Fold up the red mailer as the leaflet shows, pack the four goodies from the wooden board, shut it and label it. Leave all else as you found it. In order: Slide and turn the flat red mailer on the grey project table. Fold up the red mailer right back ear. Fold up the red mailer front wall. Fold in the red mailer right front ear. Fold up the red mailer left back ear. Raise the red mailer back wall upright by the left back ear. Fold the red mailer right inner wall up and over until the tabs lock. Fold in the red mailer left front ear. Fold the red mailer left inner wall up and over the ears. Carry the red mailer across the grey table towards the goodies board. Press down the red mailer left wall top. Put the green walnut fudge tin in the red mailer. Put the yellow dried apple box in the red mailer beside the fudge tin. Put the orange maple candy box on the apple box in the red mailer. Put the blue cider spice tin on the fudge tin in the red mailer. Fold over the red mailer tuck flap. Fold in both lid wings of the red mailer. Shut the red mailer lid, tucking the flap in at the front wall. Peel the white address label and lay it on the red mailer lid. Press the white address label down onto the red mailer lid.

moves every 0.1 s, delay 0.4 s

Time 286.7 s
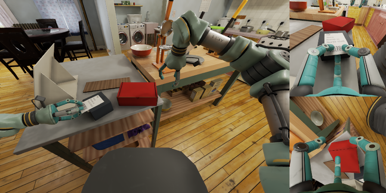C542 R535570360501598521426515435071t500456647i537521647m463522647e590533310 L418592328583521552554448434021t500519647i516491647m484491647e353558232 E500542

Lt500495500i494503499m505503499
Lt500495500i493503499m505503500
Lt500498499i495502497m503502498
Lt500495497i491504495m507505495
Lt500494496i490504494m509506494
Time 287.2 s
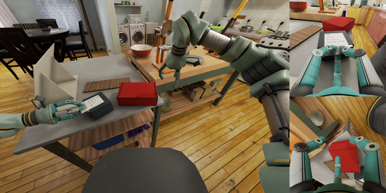C542 R535570360501598521426515435071t500456647i537521647m463522647e590533310 L418592328583521552554448434005t500511647i510495648m491495647e353558232 E500542

Lt500494496m510506493
Lt500493497i490503495m510506494
Lt500493497i488505494m511506494
Lt500492496i487505493m512507493
hold
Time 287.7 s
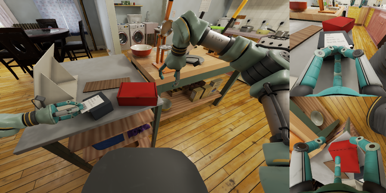C542 R535570360501598521426515435071t500456647i537521647m463522647e590533310 L418592328583520552554448434000t500508646i507498647m493496647e353558232 E500542

hold
L499495497
L498492496
L496487495
L493484493
L491481490t500495497i492503495m508505495
L491479489
L491477488e501504484
L489475487t500495498e502507484
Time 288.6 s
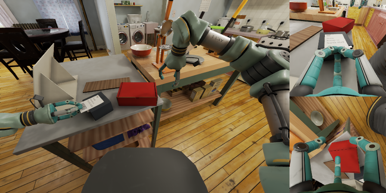C542 R535570360501598521426515435071t500456647i537521647m463522647e590533310 L417589327583521552554448434000t500508646i506498647m493496647e353559229 E500542

L485473484e502505481
L482472482e503505482
L483476482e503504483
L487480486e502503488
L493488491e501501494
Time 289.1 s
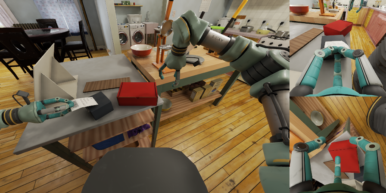C542 R535570360501598521426515435071t500456647i537521647m463522647e590533310 L412580322583521552554448434000t500508646i506498646m493496647e353561221 E500542

Le500500499
hold
L501498499
hold
B500499501
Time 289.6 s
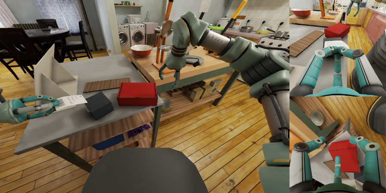C542 R535571360501598521426515435071t500456647i537521647m463522647e590533310 L406572317583521552554448434000t500508646i506498646m493496647e355563215 E500542

B500493508
B501482521
B503468536
B505456549
B506447559
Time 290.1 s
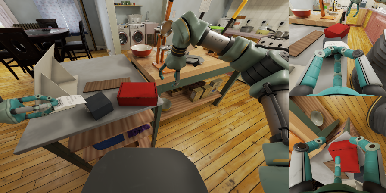C542 R535571360501598521426515435071t500456647i537521647m463522647e591533311 L406572317583521552554448434000t500508646i506498646m493496647e356563215 E500542

B507441566
B508438570
B508438570
B507441567
B506447560
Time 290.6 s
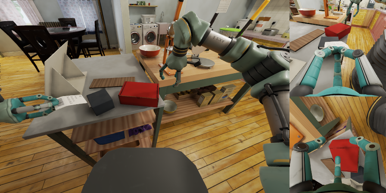C542 R536571360501598521426515435071t500456647i537521647m463522647e592534313 L407572317583521552554448434000t500508646i506498646m493496647e358562212 E500542

B505456551
B504467538
B502479524
B500491510
B498492509
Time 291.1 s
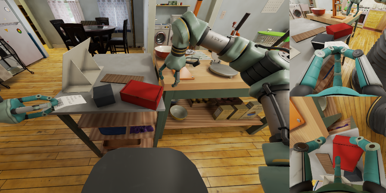C542 R534571360501598521426515435071t500456647i537521647m463522647e590533312 L406572317583521552554448434000t500508646i506498646m493496647e356563213 E500542

R497497498501500500500 B495482518
R502498498 B492468533
B490457544
B489448553
B487441559
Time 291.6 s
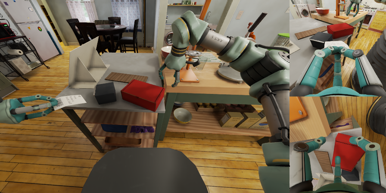C542 R535570360502598521426515435071t500456647i537521647m463522647e592533310 L406572316583520552554447434000t500508646i506498646m493496647e357563213 E500542

R498500500 B487438562
B487439563
B488442560
B489447554
B490455546
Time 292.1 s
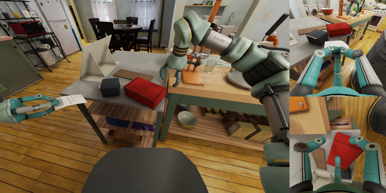C542 R535570360501598522426515435071t500456647i537521647m463522647e592534312 L406572317583521552554448434000t500508646i506498646m493496647e358562211 E500542

B492465536
B494477524
hold
hold
hold
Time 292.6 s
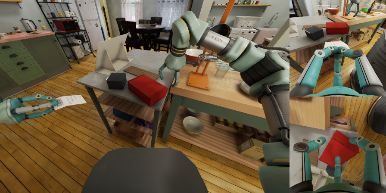C542 R534571360501598522426515435071t500456647i537521647m463522647e590534312 L405572317583521552554448434000t500508646i506498646m493496647e355563214 E500542

hold
hold
hold
hold
hold
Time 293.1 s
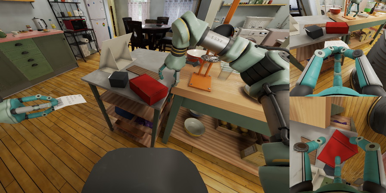C542 R535571360501598521426515435071t500456647i537521647m463522647e591534310 L406572317583520552554447434000t500508646i506498646m493496647e355562215 E500542

hold
Rt500508500i493496500m507496500 L509499504
R502499498t500513500i489494500m510494500 L520498510500501500500
R502499497500501500500t500513500i489494500m511494500 L535498519
Rt500513500i489494500m511494500 L544498525500502500500
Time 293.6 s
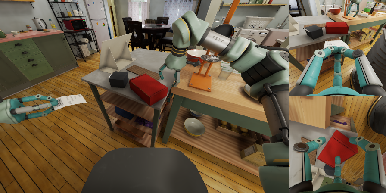C542 R535570360501598522426515435071t500456647i537521647m463522647e590534310 L406572317583521552554448434000t500508646i506498646m493496647e354563215 E500542

R500499498t500506500i495497500m509495500 L551499530
Rt500505500i495497500m505497500 L554499532500502500500
R499498497t500504499i497498499m502498499 L556499533500502500500t500494497i491504495
R500498497500501500500t500509497i491495497m507496497 L557499533i490504494m510506494
Rt500501500i498499500m501499500 L557499533501502500500t500493496i489505493m511507493
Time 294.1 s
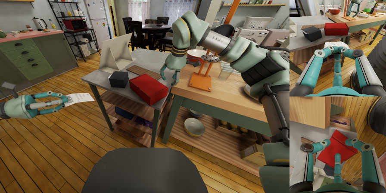C542 R535571359501598521425515435039t500473647i524514647m475514647e591534310 L418572324584521550553448433000t500508646i506498646m493496647e353558227 E500542

R501499498 L556499532t500492496i488505493
R500499497 L556499533501502500500
L556499533500502500500e523488564
R500499497500501500500t500499500 L556499533
L556498533500502501500
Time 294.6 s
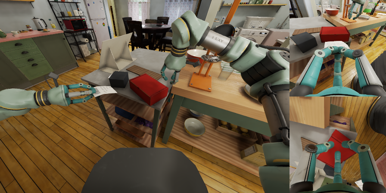C542 R534570359502598521425515436026t500480646i518510646m481511646e590533310 L443572339586520548551448432000t500508646i506498646m493496647e356551254 E500542

R501498498 L556498533
R500498498 L556498533500502500500t500494497i490504495m510506494
R500499497 L556499532t500493497i489505494m511507494
R500499497500501501500 L556499532501502500500t500494497i490504494m510506494
L554499531501502500500t500493496i489505493m511507493
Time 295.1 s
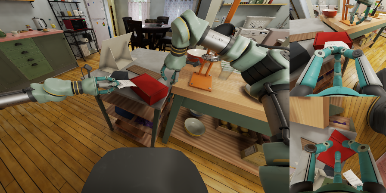C542 R534570358502598521424515437030t500477647i519511647m480511646e590533310 L468572354587521545548448430000t500508646i506498646m493496647e368546281 E500542

L551499530i488505493
R500499498 L541498524
R499498497 L530499517500501500500t500495498i492503496m508505496
R499498497 L516499508
Lm508505495
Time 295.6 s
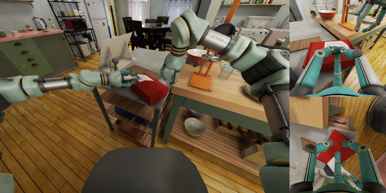C542 R533570357502598521423515437030t500477647i519511647m480511646e590533310 L492572368589521542546448428000t500508646i506498646m494496647e388547302 E500542

L501498499
L500498499
hold
R500499500501501500500 L500499499
R499501504 L499504498
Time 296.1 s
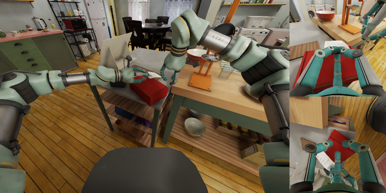C542 R533570357502598521423515437030t500477647i519511647m480511646e590533310 L502572374589521541545448428000t500508646i507498646m493496647e395547307 E500542

R496502510502500499500 L497510498500499500500
R493505518502500499500 L496514497498499503500
R490506524503500499500 L495514496495499507500
R488508529504500500500 L496510496492500512500
R488508531505500500500 L497508495489500515500
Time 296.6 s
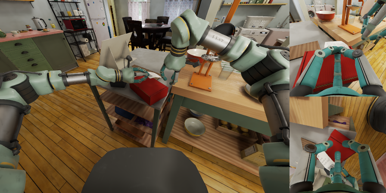C542 R533570358502598522423515438030t500477647i519511647m480511646e589533310 L502573374589521541545448428000t500508646i507498646m493496647e394548307 E500542

R488509531505500500500 L496507496488500517500i491504495
R489507529505500500500 L495508495488500517500t500494497i490504494m510506494
R491506523 L494508496489500515500t500493496i489505493m511507493e531455502
R493505517 L495508496491500512500i490504494m510506494
R490507514 L497504497494500508500t500495497i491503495m508505495
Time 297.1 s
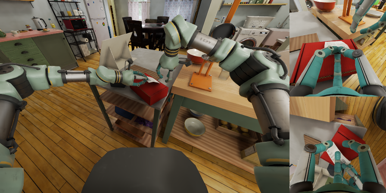C542 R528574370503596527423519439030t500477647i519511647m480511646e580535314 L500579373585537538553448433000t500508646i507498646m493496647e400532307 E500542

R486510515501500500500 L499502497
R480514518
R478516520
R481515516500500500500
R487511510
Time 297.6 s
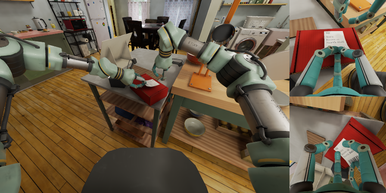C542 R524578380503595530423521439030t500477647i519511647m480511647e572538317 L498584371576557532563450440000t500508646i506498646m493496647e408519307 E500542

R494509504
R499508501
R501508499
R501507499
R501505499
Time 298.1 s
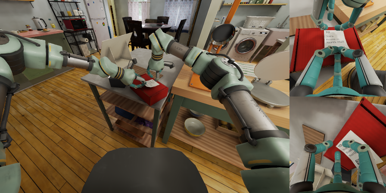C542 R516584387503596529423521439030t500477647i519511647m480511647e562542319 L498584371575558531563450441000t500508646i506498646m493496647e409519307 E500542

hold
Ri502501501
hold
Ri503501501
hold
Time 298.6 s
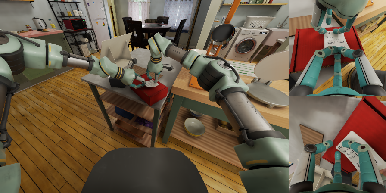C542 R516588388503595530423521439029t500477647i518511646m480511647e562544319 L498584371575558531563450441000t500508646i506498646m493496647e409519307 E500542

Ri504501501
Lt500496499i494502497m506504497
R500502498i504502502 Lt500499499i498501499m502501499
R500503498i504502502 Lt500501500i501500500m499500500
Lt500502500i502499500m498499500
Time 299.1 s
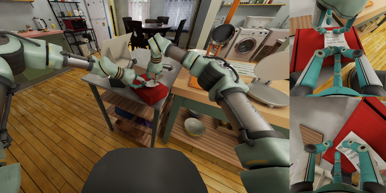C542 R516588388503595530423521439029t500477647i518511646m480511647e562544319 L498584371575558531563450441000t500508646i506498646m493496647e409519307 E500542

R501503499i505503503 L500499499t500503500i503498500m497498500
L499499498t500504500i503498500m496498500
Ri506504503 L497499497t500504500i505496500m494497499
L495499496
Ri507504504 L494498495t500502500i503497500m497500498
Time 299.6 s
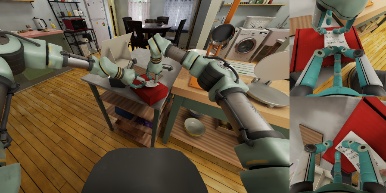C542 R516588388503595530423521439029t500477647i518510645m480511647e562544320 L498584371575558531563450441003t500510646i508497647m492495647e409519307 E500542

Ri508504504 L491497492
Ri509504504 L490497490
Ri510505504 L488497489
L488497490m500501499
Ri510506504 L492498493m500501500
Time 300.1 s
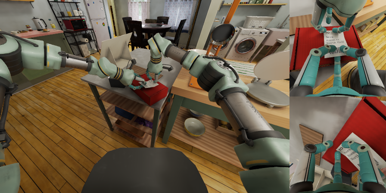C542 R516588388503595530423521439028t500477647i517510645m480511647e562544319 L496584370575558531563450440015t500515646i513493646m485491647e407518306 E500542

Lm501501500
Ri511506504 Lm501501501
Ri511507504
Ri512507504
Lm501500500
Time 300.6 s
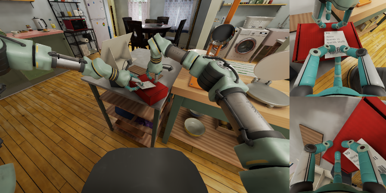C542 R516588388503595530423521440028t500477647i518510646m480511647e562544320 L492584367575558532563450441016t500515646i514493646m485492646e402518303 E500542

Ri513507504
R501500498i513508504
R501495498 Lm501500500
R501491497i513508504 L503499500
R501487497 L506499502
R500488497i506503501 L509499504m500499500
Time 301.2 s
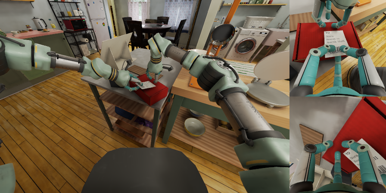C542 R516588388503595530423521440029t500477647i518510646m480511647e562544320 L492584367575558531563450441015t500515646i514493646m486493646e402518303 E500542

R501491498i496498499 L510499505
Ri491495497 L511499506
R501498499i491495497 L511499507
Ri494496498 L511499506
L510499506
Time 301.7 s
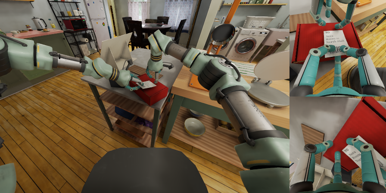C542 R516584388503595530423521439038t500477647i530518650m480511647e561541319 L494584368575558531563450440014t500515646i514493646m487492646e405518305 E500542

L508499504
hold
hold
hold
Lm500501500
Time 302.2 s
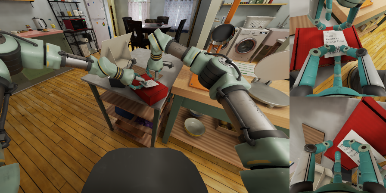C542 R516584388503595530423521439031t500477647i521512647m480511647e561541319 L498584371575558531563450441015t500515646i514493646m487492646e409519307 E500542

hold
L500499499
Lm500500501
hold
L500499498
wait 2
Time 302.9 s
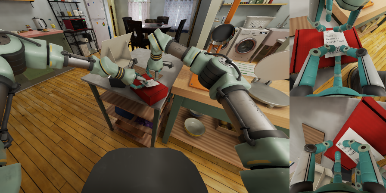C542 R516584388503595530423521439030t500477647i520512647m480511647e561541319 L499584371575558531563450441015t500515646i514493646m487493647e409519307 E500542

Lm500500499
R500502498
R499507498499499500500
R499510497
R499510498499500500500
R500509498
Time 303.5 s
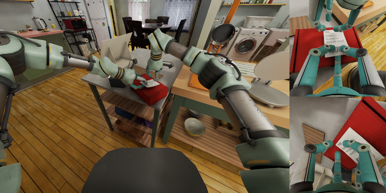C542 R516584388503595530423521439030t500477647i520512647m480511647e561541319 L498584371575558531563450441015t500515646i514493646m487493647e409519307 E500542

R500508498
R501507498
hold
Ri503503502 Lm499500500
Ri504503503
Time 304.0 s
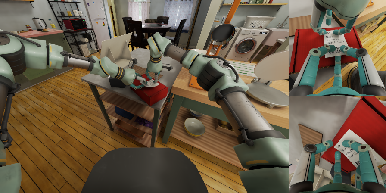C542 R515588387503596529423520439029t500477647i519510646m480511647e561544319 L498584371575558531563450441015t500515646i514493646m487492647e409519307 E500542

Ri505504504
hold
Ri507505505
Ri508506505
Ri509506505 Lm500501500
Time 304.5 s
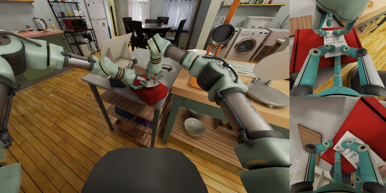C542 R515588388503596529423520439027t500477647i516509644m480511647e561544320 L498584372575558531563450441015t500515646i514493646m486492647e409519308 E500542

Ri510507505
Ri511507505 L500499499
L499499499
Ri512508505 L498499498
Ri513508505 L498499497m501501499
Ri514509505
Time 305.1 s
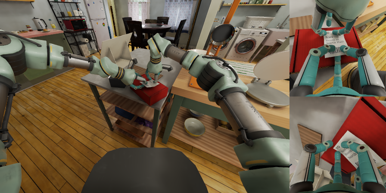C542 R515588388503596529423520439027t500477647i516509645m480511647e561544320 L498584372575558531563450441015t500515646i514493646m486492647e409519308 E500542

Lm501501499
Ri515509505 L500498499
Ri515510505
Ri516510505
hold
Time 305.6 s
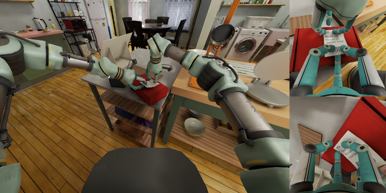C542 R515588388503596529423520439028t500477647i517510645m480511647e561544320 L498584371575558531563450441015t500515646i514493646m487493646e408519307 E500542

Ri517511506
hold
Ri518511506
hold
Ri519512506
hold
Ri520512506
hold
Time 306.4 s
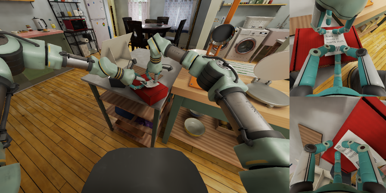C542 R515588388503596529423521439028t500477647i518510646m480511647e561544320 L498584371575558531563450441015t500515646i514493646m487493646e408519307 E500542

Ri521513506 Lt500505500i504497500m496497500
L499499498t500513500i511493500m488493500
Ri521513505 L496499496t500520500i518489500m482489500
Ri522513505 L492498493t500517500m484491500
Ri522513505 L488498490i510494500m486492501
L483497490m488492501
R500505498i522513505 L478493492i502499500m489493501
R501501498i522513505 L470486502m491494501
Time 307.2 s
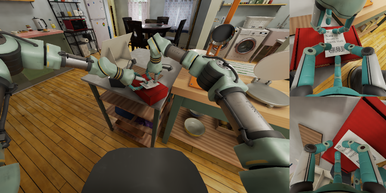C542 R515588388503596529423521439029t500477647i518511646m480511647e561544320 L496584370575558532563450440048t500534646i528483647m475486645e407518306 E500542

R501497498 L464478512m500500501e485496489
R501492498 L462473523m504502500e489500493
R499490497499500500500i516510503 L465470528m505503500e492506498
R494493493497500500500i511506502 L472474526e494512502
R488498489495500501500i502501500 L478481519e496512503
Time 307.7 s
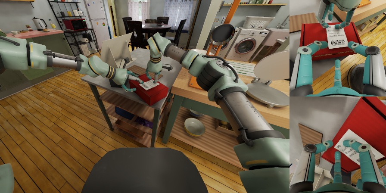C542 R515587388503596529423520439033t500477647i524514648m480511647e561543320 L485580369575558532563450441064t500538646i533481647m462478647e399517301 E500542

R486503488494500501500i488492498 L487488510e499509504
R489506490495500501500i483490496 L495494504
R494508493i486491496
R499509496i492495497
R501509498499500500500
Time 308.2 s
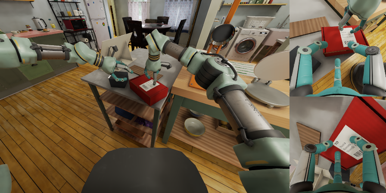C542 R512585385502597524423517438042t500477647i535520651m480511647e557541319 L473570379575558531563450441060t500538646i533481647m467481647e396520300 E500542

R501508499
Ri500500501
hold
hold
Ri503503504
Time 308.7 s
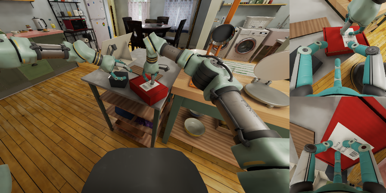C542 R510589384502598520423514437029t500477647i519510645m480511647e556543320 L473570380575558531563450441060t500538646i533481647m467481647e396520300 E500542

Ri504504504
hold
Ri505504504
Ri506505504
R501505500
Ri507506504
Ri507506505
R501504500i508506505
R501500500i508507505
R501496500i509507505
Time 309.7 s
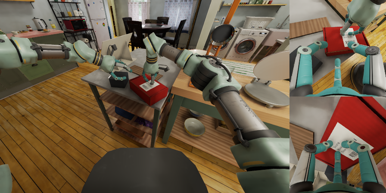C542 R510589384502598520423514437028t500477647i518510645m480511647e555543320 L473570380575558531563450441060t500538646i533481647m467481647e396520301 E500542

R501491500i509507504
R499487497
R494490492
R489495488i498498498
R487502488i495496497
R489505490i495496497
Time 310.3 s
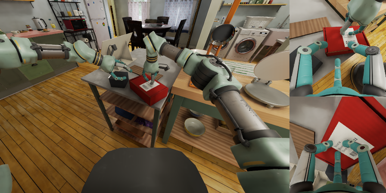C542 R510587384502598520423514437033t500477647i523515649m480511647e555541319 L473570380575558531563450441060t500538646i533481647m467481647e396520300 E500542

R494508493
R498509496
R501509498i499499500e498512501
R501507498
R501507499
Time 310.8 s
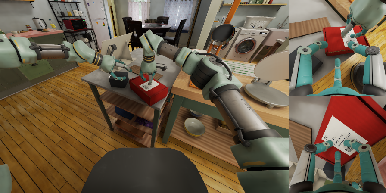C542 R505587380502598520423515437031t500477647i521513647m480511647e554541320 L473570380575558531563450441060t500538646i533481647m467481647e396520300 E500542

hold
hold
Ri503502503
R502505501i504503503
hold
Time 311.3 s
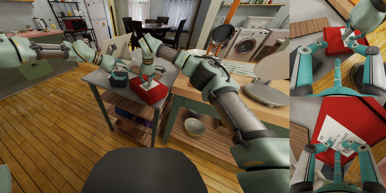C542 R504589380502598520423514437028t500477647i518510645m480511647e554544320 L473569380575558532563450441060t500538646i533481647m467481647e396520301 E500542

Ri507505504
hold
Ri508505505
Ri509506505
Ri510506505
R502506500i511507505
Ri512507506
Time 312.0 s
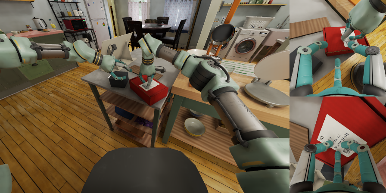C542 R504589380502598520423514437027t500477647i516510645m480511647e554544320 L473570380575558531563450441060t500538646i533481647m467481647e396520301 E500542

Ri513508506
Ri514508506
hold
Ri515509506
Ri516509506
Ri517509506
Ri518510506
hold
R502506499i519510506
R502501499i520510506
R502496498i520511507
R501491498i520510506
R500488496i518509505
R495491493i513506502
R490496489i502501500
R487501487i488494496
